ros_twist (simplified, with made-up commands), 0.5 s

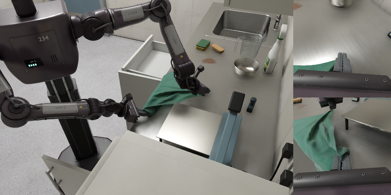R 281 389 935, 3 87 -50, 100 -3 0, 2. L 242 741 933, -10 75 -65, 98 18 6, 0. Camera 1027 155 1788, -69 22 -69, 34 94 -4

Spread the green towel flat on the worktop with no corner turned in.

right_twist: {linear: {x: 0.000, y: 0.000, z: 0.000}, angular: {x: 0.00, y: 0.00, z: 0.00}}
right_gripper: {position: 0.000}
left_twist: {linear: {x: 0.000, y: 0.000, z: 0.000}, angular: {x: 0.00, y: 0.00, z: 0.00}}
left_gripper: {position: 0.000}
